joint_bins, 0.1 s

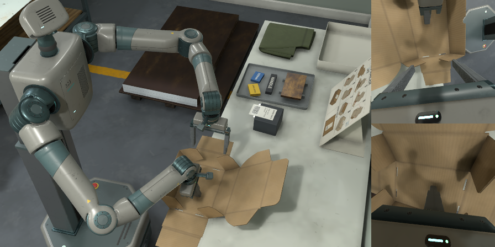R joints 47 29 -58 96 58 -83 57, 618 -98 816, 11 28 -95, -5 -96 -28, 0. L joints 83 21 -93 88 86 -85 -27, 631 64 933, -3 0 -100, -100 7 3, 126. Torso joints 764. Base. Camera 897 -1121 2290, -21 68 -71, 97 26 -4

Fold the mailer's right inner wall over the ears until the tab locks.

128 128 128 128 128 128 128 0 126 126 128 121 129 128 123 251 128 128 128 128
